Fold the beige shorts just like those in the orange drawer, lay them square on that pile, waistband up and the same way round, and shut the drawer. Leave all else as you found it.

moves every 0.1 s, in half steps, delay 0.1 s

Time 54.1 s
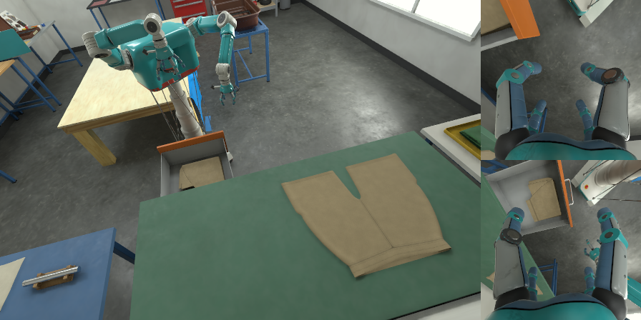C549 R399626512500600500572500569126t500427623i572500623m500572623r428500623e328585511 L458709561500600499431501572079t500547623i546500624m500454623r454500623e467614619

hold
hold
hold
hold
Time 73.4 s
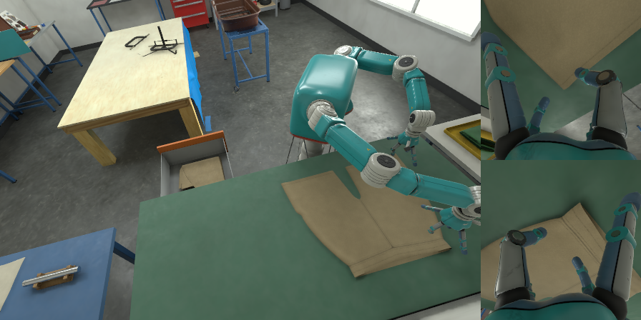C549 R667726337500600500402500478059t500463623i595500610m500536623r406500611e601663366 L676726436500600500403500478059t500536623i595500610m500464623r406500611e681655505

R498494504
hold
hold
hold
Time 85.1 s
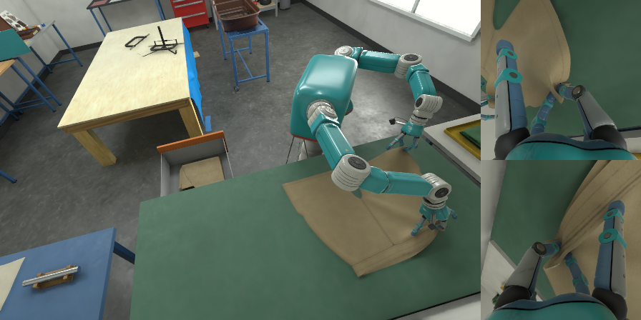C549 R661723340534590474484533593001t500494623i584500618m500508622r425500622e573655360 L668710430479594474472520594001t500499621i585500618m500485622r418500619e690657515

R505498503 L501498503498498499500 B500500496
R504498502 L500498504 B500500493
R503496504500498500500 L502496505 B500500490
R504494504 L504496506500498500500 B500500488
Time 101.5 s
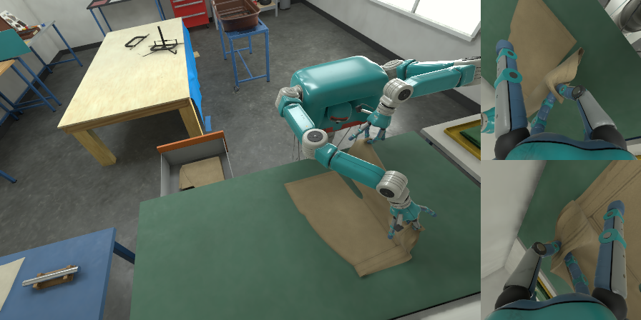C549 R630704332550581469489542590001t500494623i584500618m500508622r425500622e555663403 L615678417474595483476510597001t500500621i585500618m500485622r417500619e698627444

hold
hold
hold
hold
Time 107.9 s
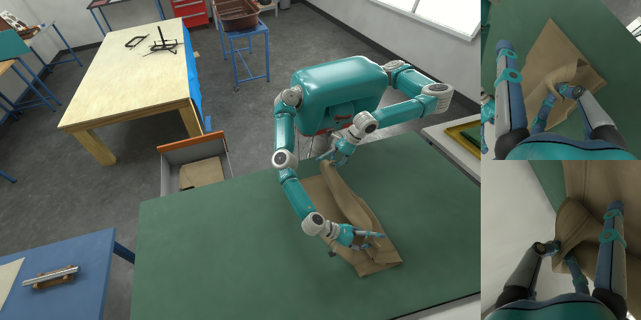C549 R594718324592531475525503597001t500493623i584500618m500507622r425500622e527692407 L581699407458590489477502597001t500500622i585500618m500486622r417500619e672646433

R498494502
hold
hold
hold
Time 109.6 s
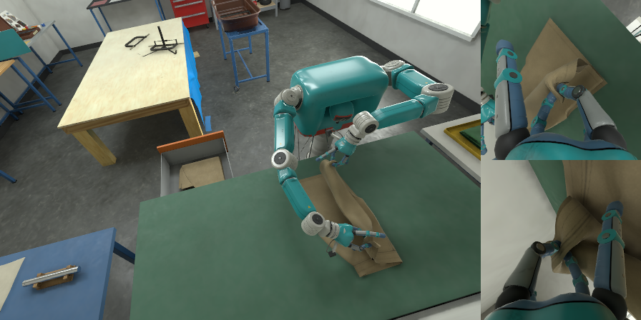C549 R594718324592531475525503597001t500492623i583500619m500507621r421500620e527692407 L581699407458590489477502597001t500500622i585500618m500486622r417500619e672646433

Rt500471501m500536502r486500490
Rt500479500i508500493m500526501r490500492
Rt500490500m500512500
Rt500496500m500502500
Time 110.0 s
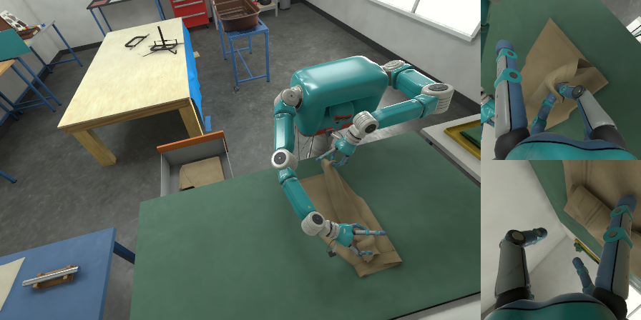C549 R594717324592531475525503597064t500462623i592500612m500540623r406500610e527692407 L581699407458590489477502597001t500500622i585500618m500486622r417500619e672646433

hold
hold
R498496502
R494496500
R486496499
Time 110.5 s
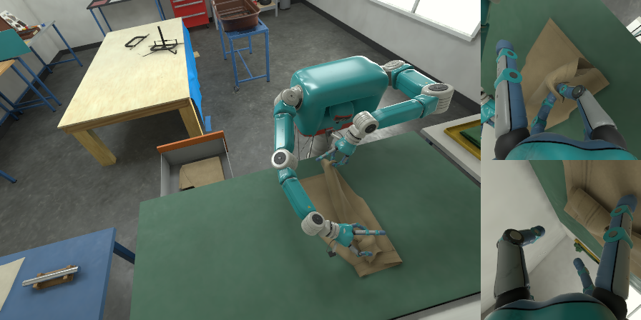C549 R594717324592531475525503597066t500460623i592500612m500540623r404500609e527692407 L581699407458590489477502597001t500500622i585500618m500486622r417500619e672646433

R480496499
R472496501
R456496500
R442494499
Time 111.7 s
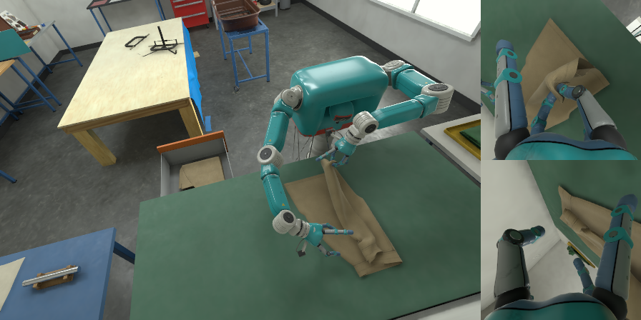C549 R564714325587542475523510597066t500460623i592500612m500540623r404500609e512687410 L581699407458590489477502597001t500500622i585500618m500486622r417500619e672646433

R465476530492496534500
R465474530492496532500
R467474528492496532500
R465474528492496532500
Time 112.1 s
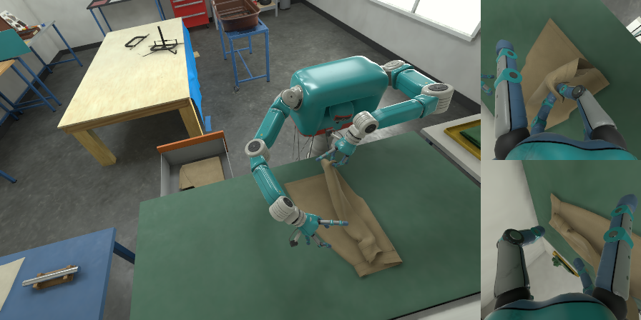C549 R557710331575560474517520596066t500460623i592500612m500540623r404500609e499681414 L581699407458590489477501597001t500500622i585500618m500486622r417500619e672646433

R465476530492496532500
R468476532494496532500
R476476533500494532500
R484476537506492532500
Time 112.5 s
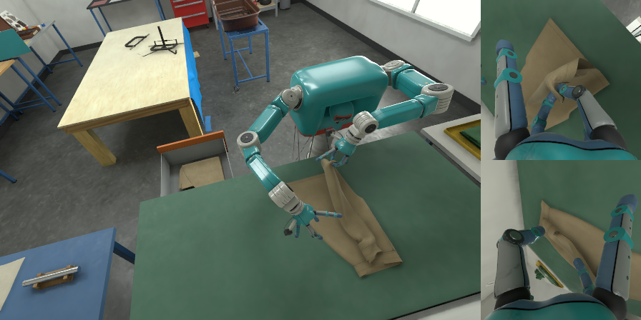C549 R549706337560575472509529595066t500460623i592500612m500540623r404500609e490672418 L581699407458590489477502597001t500500622i585500618m500486622r417500619e672646433

R490478543510490532500
R492478544512490531500
R492478544512490531500
R492478544512490531500
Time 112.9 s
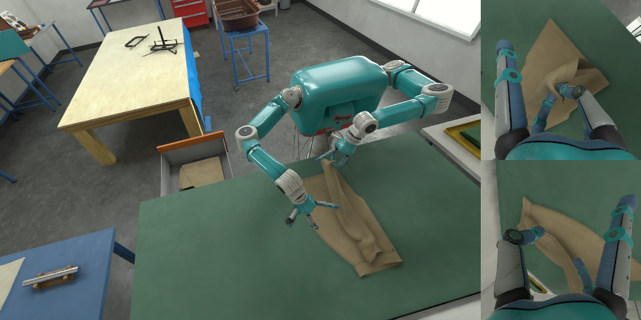C549 R546703345542589481496523597066t500460623i592500612m500540623r404500609e489664419 L581699407458590489477502597001t500500622i585500618m500486622r417500619e672646433

R492480544513490529500
R492480544513492529500
R494480544514492531500
R494478544512490531500
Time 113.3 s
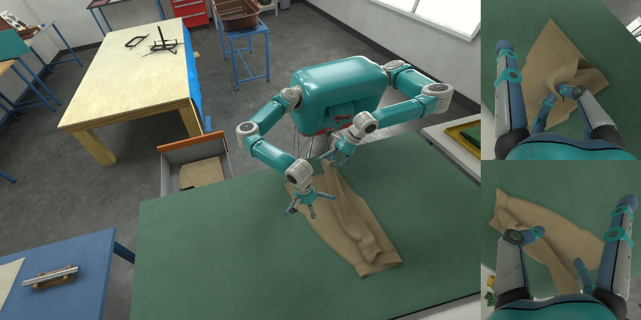C549 R544699355521597491485512598066t500460623i592500612m500540623r404500609e490658418 L581699407458590489477502597001t500500622i585500618m500486622r417500619e672646433

R494480544512490531500
R494482538511492527500
R497488524
R498496508502498504500
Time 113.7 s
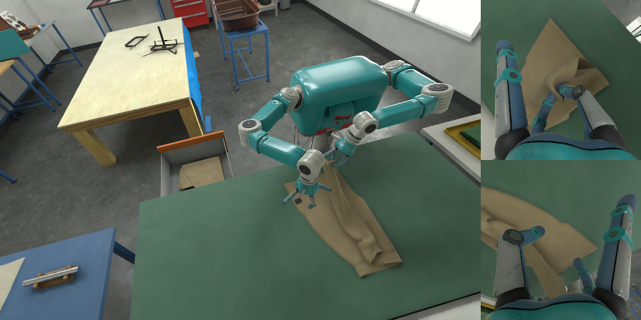C549 R542696363501600500478501597066t500460623i592500612m500540623r404500609e493654416 L581699407458590489477502597001t500500622i585500618m500486622r417500619e672646433

R498498502
hold
hold
hold
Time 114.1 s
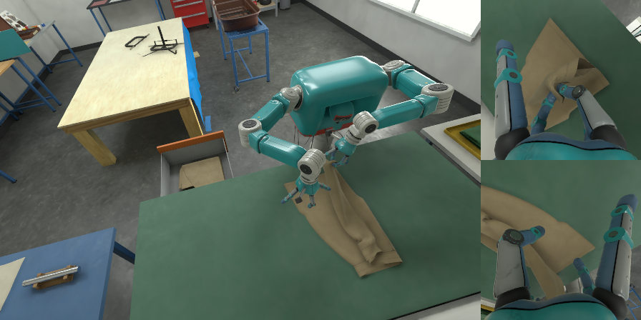C549 R542696364500600500477500597066t500460623i592500612m500540623r404500609e493653416 L581699407458590489477502597001t500500622i585500618m500486622r417500619e672646433

R498496502 L502496500500498500500 B499500497
R494496504500502500500 L506496496 B498500494
R486496509 L508496496 B497500489
R481496511500504500500 L508498494500498500500 B496500485
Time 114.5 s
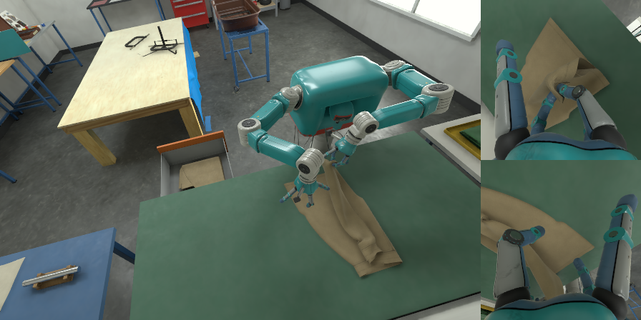C549 R540696365500600500479500598066t500460623i592500612m500540623r404500609e492653418 L581699406458590489477501597001t500500622i585500618m500486622r417500619e672646433

R481498511 L509498491500496500500 B495499482
R483498511500502500500 L515496487500496500500 B494499479
R485498509500502500500 L519496484500496500500 B493498477
R487496507500504500500 L520496484500494500500 B493497476
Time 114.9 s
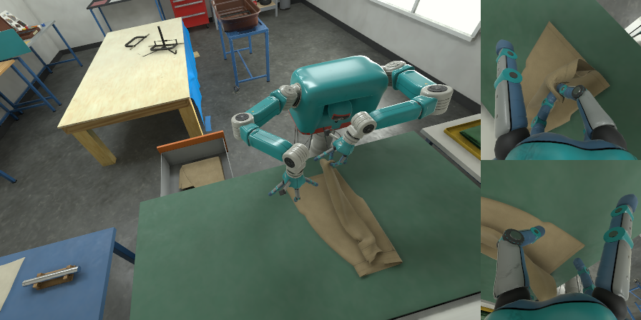C549 R529696373500600500486500599066t500460623i592500612m500540623r404500609e486653427 L579699407457590490479501598001t500500622i585500618m500486622r417500619e671646432

R489496505 L524498483500492500500e516494500 B493496475
R491496505 L524498481500492500500 B493495474
R493498505 L522496483498494500500 B493495475
R494498503 L520496487500494500500 B494494475
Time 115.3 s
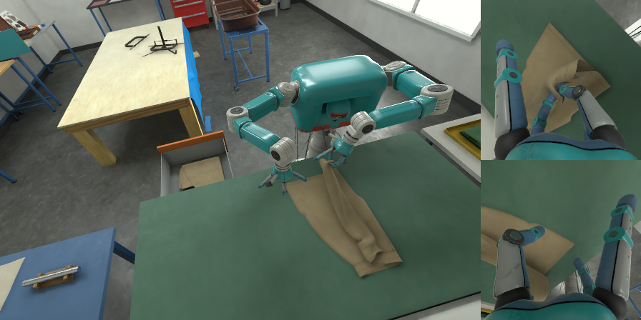C549 R520696381500600500493500600066t500460623i592500612m500540623r404500609e480653439 L578699407457590490480501598001t500500622i585500618m500486622r417500619e670645431

L520496486500494500500 B495493477
R502496498 L520498488500494500500 B496492481
R507496495500498500500 L519498492500494500500 B498491485
R512496491500496500500 L515496495
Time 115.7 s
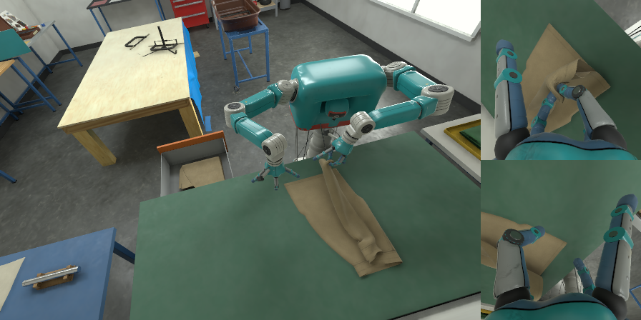C549 R514696387500600500497500600066t500460623i592500612m500540623r404500609e477653448 L578699408457590490480501598001t500500622i585500618m500486622r417500619e670645430

R514498489500496500500 L514498497500496500500 B500490495
R516498488500496500500 L516498496500494500500
R513496493 L514496499 B501490497
L510496500500498500500 B501490496
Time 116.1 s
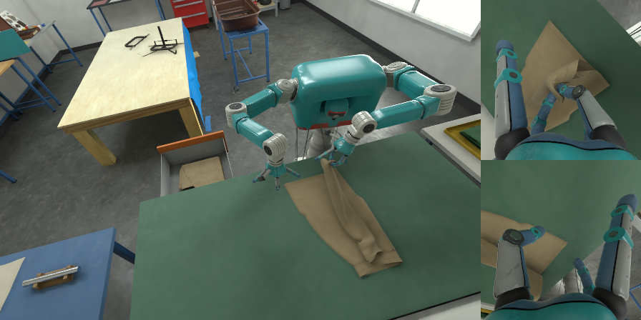C549 R516696386501600500496500600066t500460623i592500612m500540623r404500609e479653447 L580699407458590489478501597001t500500622i585500618m500486622r417500619e672645430

L506498501500498500500 B501490495
R497496505 L506496501 B502490494
R495498505 L506496501500498500500 B502489493
R495498503 L508498500500496500500 B502489493
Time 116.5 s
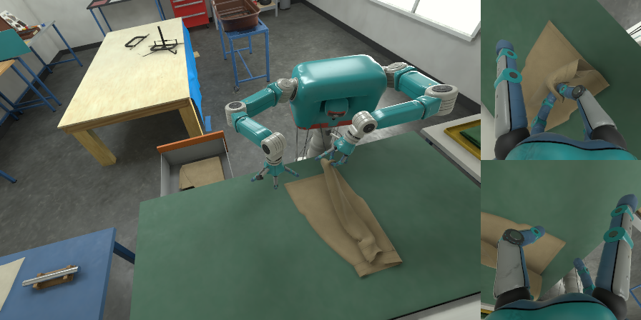C549 R514696387500600500498500600066t500460623i592500612m500540623r404500609e478653449 L580699407457590489478501598001t500500622i585500618m500486622r417500619e673645429

R495496505 L510496500 B502489491
R493496506 L511496501500498500500 B502488490
R493498506 L512498499500496500500 B502488489
R493498506500502500500 L514498498 B502487487
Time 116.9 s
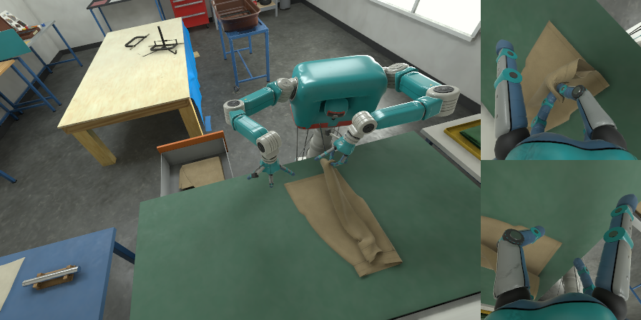C549 R509696390500600500500500600066t500460623i592500612m500540623r404500609e476653453 L580699408457590490478501598001t500500622i585500618m500486622r417500619e673644427

R493496506 L514496498500496500500 B502487486
R493496506 L516496499500496500500 B502486485
R494498506 L516496499500494500500 B502486484
R494498506500502500500 L518496498500494500500 B502485482
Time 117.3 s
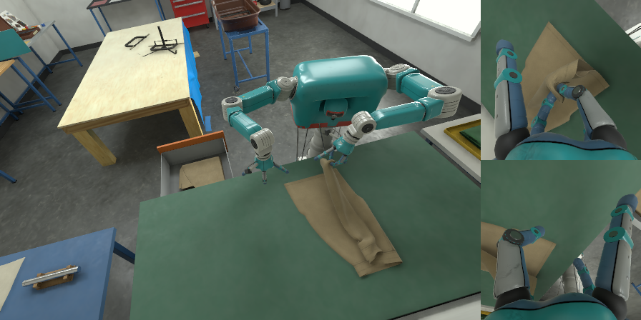C549 R504696395500600500505500600066t500460623i592500612m500540623r404500609e474653459 L579699408457590490479501598001t500500622i585500618m500486622r417500619e673644424

R494496506 L518496498498494501500 B503485481
R492496507 L520498497500494500500 B503484480
R493498505 L522498496500494500500 B503483482
R497496503 L526496497500492500500 B504482479
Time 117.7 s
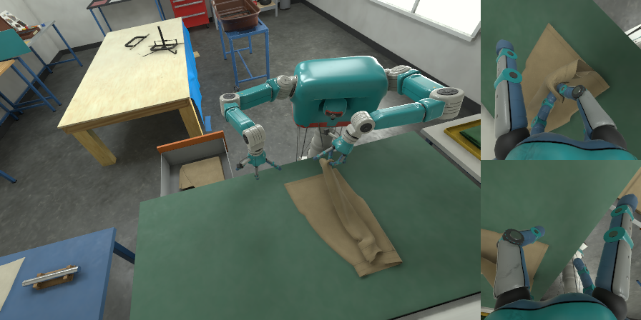C549 R497696402501600501511499599066t500460623i592500612m500540623r404500609e471653468 L579699408457590490479501598001t500500622i585500618m500486622r417500619e672643421

R494496507498502501500 L525494497500492500500 B504482478
R493498505 L526498496500492500500 B504480481
R498498501500500500500 L533498495500492500500 B504480479
R495496504 L530496498500492500500 B504479479
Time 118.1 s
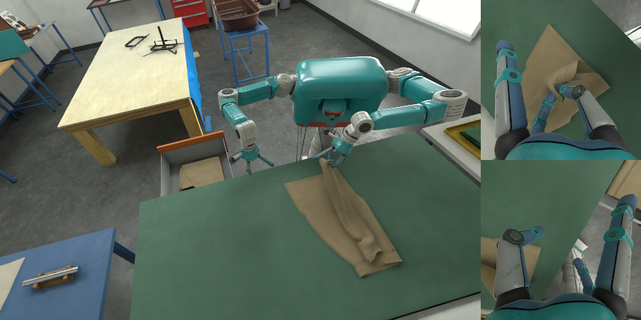C549 R489696410500600500519500598066t500460623i592500612m500540623r404500609e468653477 L578699408457590490480501598001t500500622i585500618m500486622r417500619e672642417

L531496494499492498500 B504478479
R494496505 L529498495500492500500 B504477476
R494496505 L529498496500490500500 B504476477
R496498505 L531498495500490500500e527488504 B503475477
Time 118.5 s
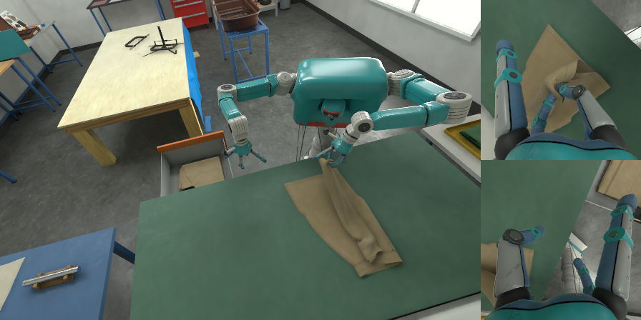C549 R482696418500600500525500597066t500460623i592500612m500540623r404500609e467653487 L578699408457590490481501598001t500500622i585500618m500486622r417500619e672641412

R496498505 L534496495500490500500 B503474477
R496496505500502500500 L533494497500490500500 B503474473
R491496508 L528496497500492500500 B503473475
L533498493500492500500 B503471477
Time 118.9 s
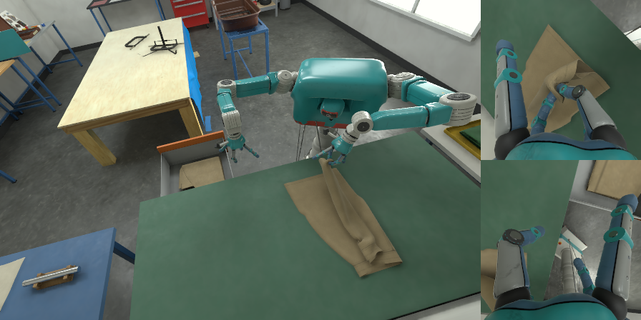C549 R475696427501600500533500594066t500460623i592500612m500540623r404500609e466653497 L578699408457590490480501598001t500500622i585500618m500486622r417500619e671639407

R498496504 L537498495500490500500 B503471475
R498496504 L534496496500490500500 B503469476
R496498501 L534496496500490500500 B503468476
R497498502 L535496494500490500500 B503467476
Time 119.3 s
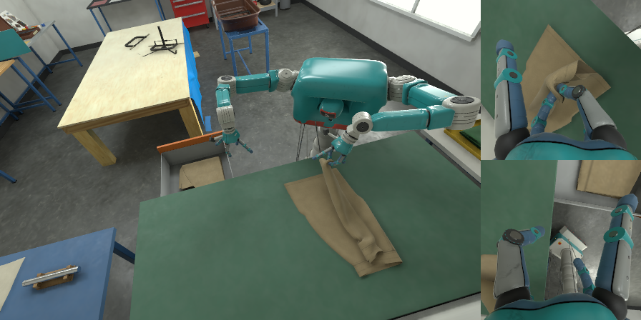C549 R468696438500600500541500591066t500460623i592500612m500540623r404500609e465653508 L577699408457590491481501598001t500500622i585500618m500486622r417500619e670638401

R498498501 L535498493499490498500 B502466478
R498496501 L537498495499488498500 B502465478
R497496505 L534496498500490500500 B502465473
R492498512 L527496498500492500500 B502464475
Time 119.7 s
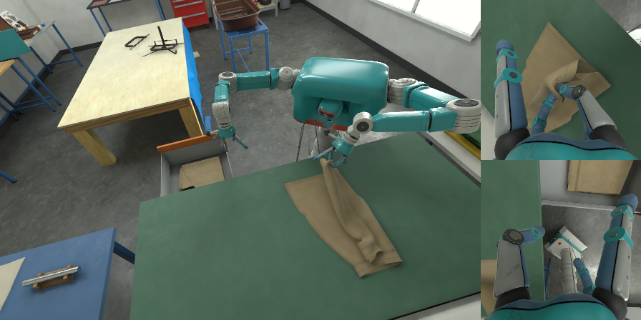C549 R463696447500600500547500588066t500460623i592500612m500540623r404500609e466653517 L578699408458590490480502598001t500500622i585500618m500486622r417500619e669637396

R497500503 L531498493500490500500 B502463478
R500494500 L537496496500490500500 B502462477
R499494501 L534496498500490500500 B502461480
R499498499500498500500 L533498496500490500500 B501460480
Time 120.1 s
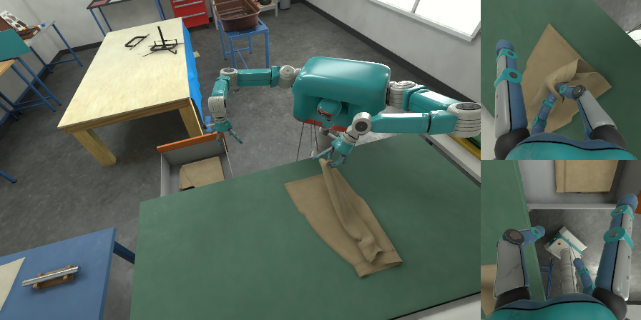C549 R458696457501600500553500585066t500460623i592500612m500540623r404500609e467653528 L578699407458590490480502598001t500500622i585500618m500486622r417500619e667637391

R497498500 L534498496500490500500 B501459479
R499496504 L532496498500492500500 B501458476
R495496509 L525496499500494500500 B501457479
R498500496 L528498495500492500500 B501456484
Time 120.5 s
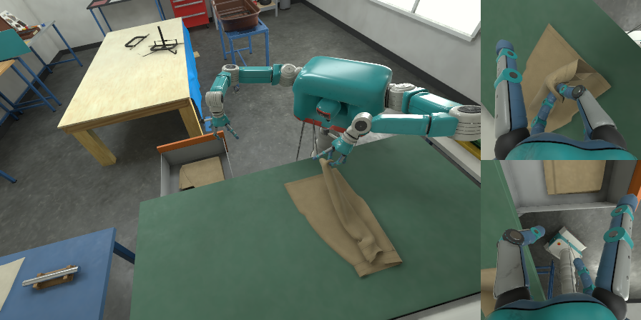C549 R454696467501600500558500581066t500460623i592500612m500540623r404500609e469653536 L578699408457590490481502598001t500500622i585500618m500486622r417500619e666636386

L532498496500490500500e529492503 B501456481
R500496503 L528496500500492500500 B500455483
R498498499500498500500 L525496497500492500500 B500454486
R500496497 L528496497500492500500 B500453482
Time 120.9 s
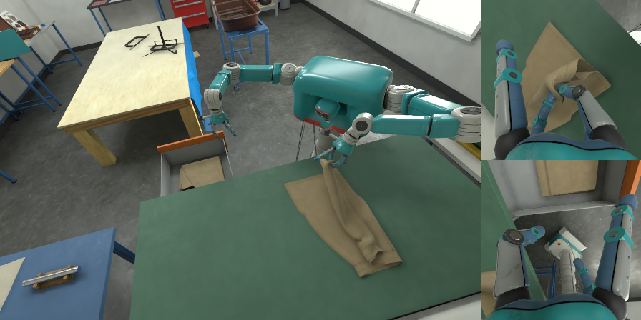C549 R453696472501600500562500579066t500460623i592500612m500540623r404500609e471653542 L579699407458590490479501598001t500500622i585500618m500486622r417500619e665635384

R496496505 L521496498500494500500 B500453484
R498500499 L521498498500494500500 B500452489
L526496499500494500500 B500451485
R500496503 L522496501500494500500 B500451487
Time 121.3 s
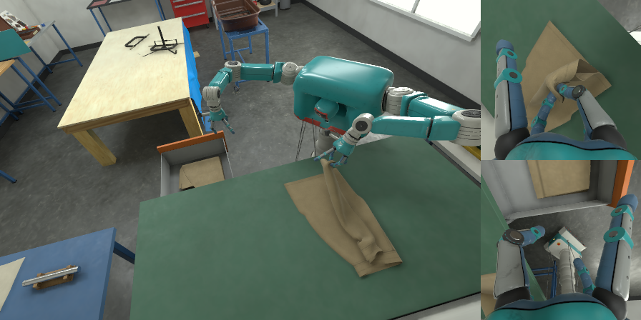C549 R451696480501600500565500576066t500460623i592500612m500540623r404500609e473653547 L579699407458590490479501598001t500500622i585500618m500486622r417500619e664635381

R498498499 L518498498500494500500 B500450492
R500496493500498500500 L521498497498496499500 B499450491
L517496499498496499500 B499449490
R501496503 L511496502500496500500 B499449488
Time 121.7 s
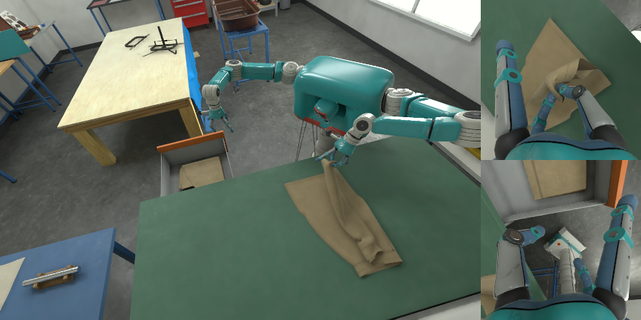C549 R450696482501600500567500575066t500460623i592500612m500540623r404500609e474653550 L581699406458590489478502597001t500500622i585500618m500486622r417500619e664635379

R497500508 L506498502 B499449491
R501500498 L513498499500498500500 B499448495
R503494495499498502500 L514496500499496502500 B499448494
R502496497 L509496501 B499448495
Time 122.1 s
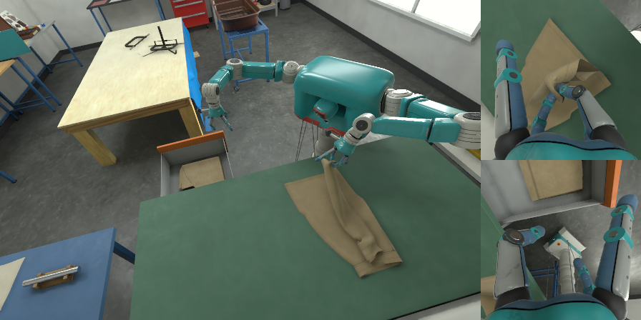C549 R449696486501600500568500573066t500460623i592500612m500540623r404500609e475653552 L580699406458590489478502597001t500500622i585500618m500486622r417500619e663635377

R501498498 L506496501500498500500 B499447497
R501498494 L509496501
R501496494500498500500 L507498500
R500496496 L504498500
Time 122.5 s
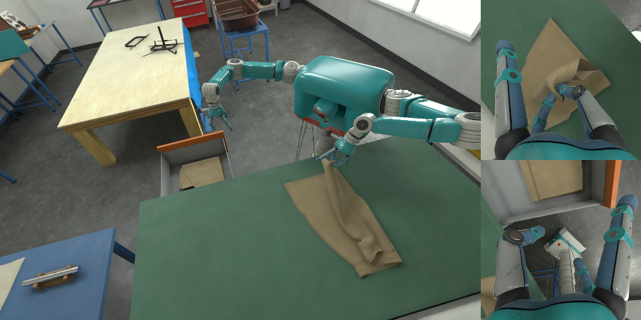C549 R449696485500600500568500573066t500460623i592500612m500540623r404500609e475653552 L581699406458590488477502597001t500500622i585500618m500486622r417500619e663635377

R501498498 L502498501500498500500
R501498498
L502496501
hold
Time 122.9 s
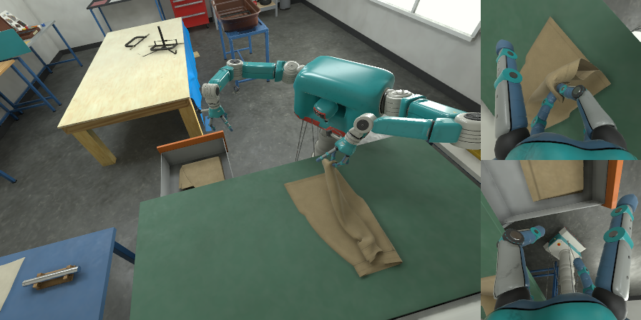C549 R449696485500600500568500574066t500460623i592500612m500540623r404500609e475653551 L581699406458590488476502597001t500500622i585500618m500486622r417500619e663635377

hold
B500500500
hold
E511501
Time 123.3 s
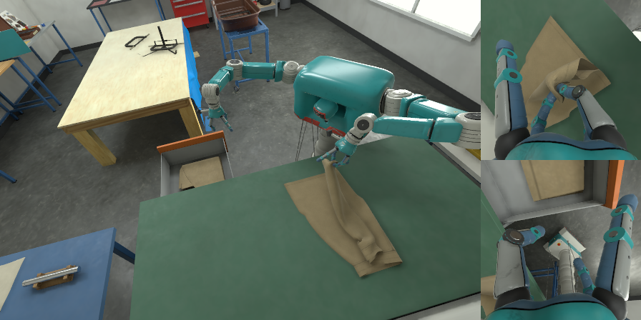C549 R449696483500600500567500574066t500460623i592500612m500540623r404500609e475653551 L582699406458590488475502597001t500500622i585500618m500486622r417500619e664635377

R500498507 L496498502 E536503
R503496507 E571505
L503496502 E603508
R501498496 E625510
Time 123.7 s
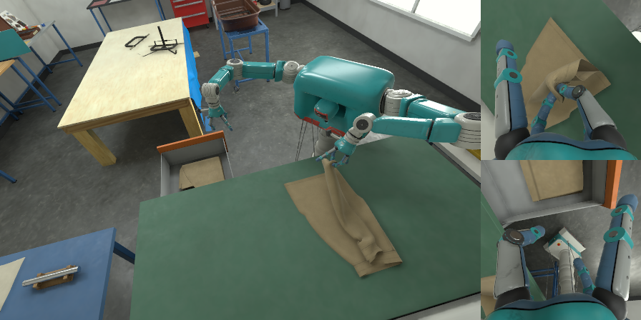C549 R449696485500600500568500574066t500460623i592500612m500540623r404500609e475653552 L580699406458590488476502597001t500500622i585500618m500486622r417500619e663635376

R501498496 L503498500 E632511
E622510
E597508
E561505
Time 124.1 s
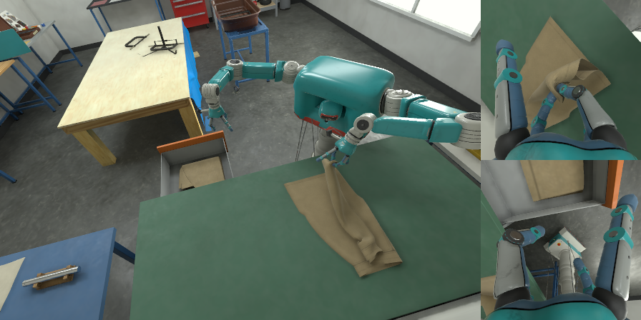C549 R449696484500600500568500574066t500460623i592500612m500540623r404500609e475653551 L581699406458590488476502597001t500500622i585500618m500486622r417500619e664635376

hold
hold
hold
hold
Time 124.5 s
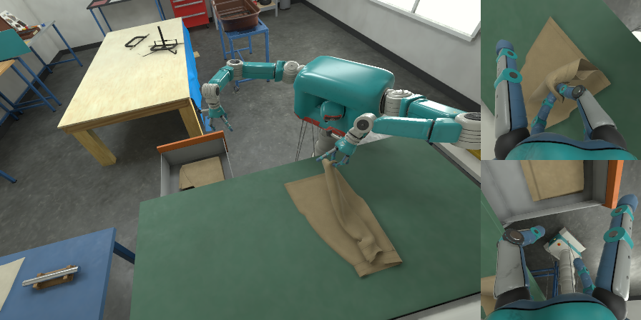C549 R449696484500600500568500574066t500460623i592500612m500540623r404500609e475653551 L581699406458590488476502597001t500500622i585500618m500486622r417500619e664635377

hold
hold
L494500499503500491500
L484502498505500483500
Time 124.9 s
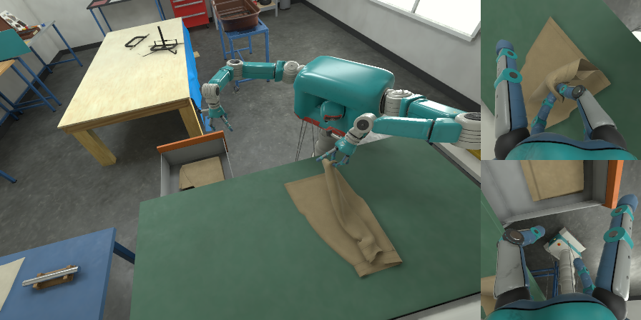C549 R449696484500600500568500574066t500460623i592500612m500540623r404500609e475653551 L581699406459590488476502597001t500500622i585500618m500486622r417500619e664635377

L477504497505502479500
R500498502 L479504497505502477500
L481504497505500477500
L482504499505500479500
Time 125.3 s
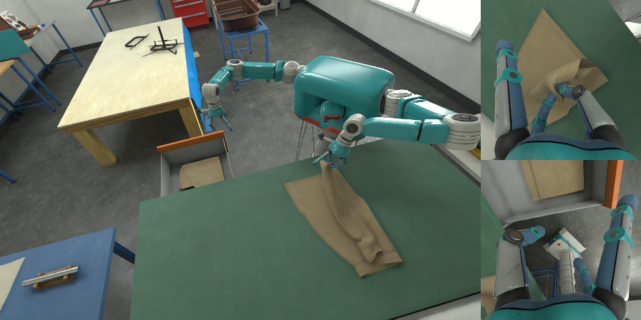C549 R449696484500600500568500574066t500460623i592500612m500540623r404500609e475653551 L577701405474596493477501597001t500500622i585500618m500486622r417500619e654635376

L480504499505500479500
L479506497507500479500
L481506497507500479500
L481506497505502479500
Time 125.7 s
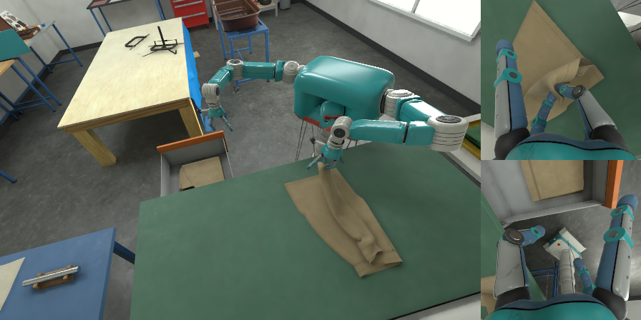C549 R449696485500600500568500574066t500460623i592500612m500540623r404500609e475653551 L572702405489599497477500597001t500500622i585500618m500486622r417500619e644635376

L479508497505502479500
L479510497505500479500
L479512497505500479500
L479514497503500479500
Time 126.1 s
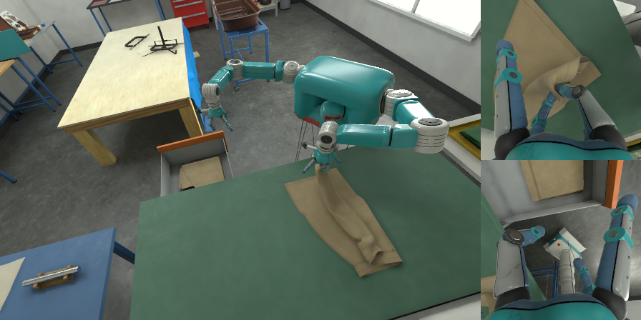C549 R449696485500600500568500574066t500460623i592500612m500540623r404500609e475653551 L568705404506600502478500597001t500500622i585500618m500486622r417500619e633637378

L479516497503500477500
L479516497505500477500
L479516497505500479500
L479516497505500479500
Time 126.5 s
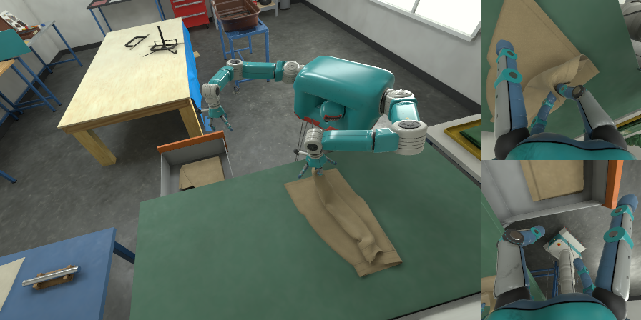C549 R449696485500600500568500574066t500460623i592500612m500540623r404500609e475653551 L564709403522597505478500597001t500500622i585500618m500486622r417500619e621641381

L479516497505500479500
L479516495503500479500
L479518495503500477500
L479518497505500477500
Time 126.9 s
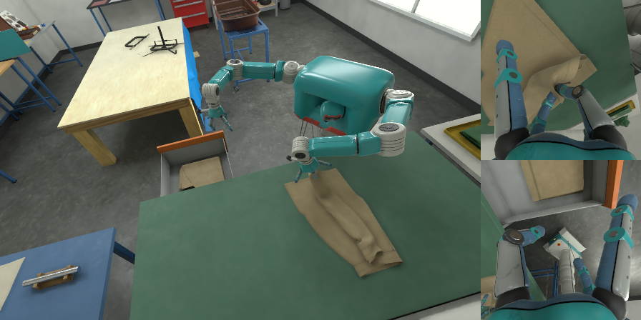C549 R449696485500600500568500574066t500460623i592500612m500540623r404500609e475653551 L560712402538592509477500597001t500500622i585500618m500486622r417500619e611646385

L479522497505500479500
L481526497503500481500
L481528497503500479500
L479528497503502479500
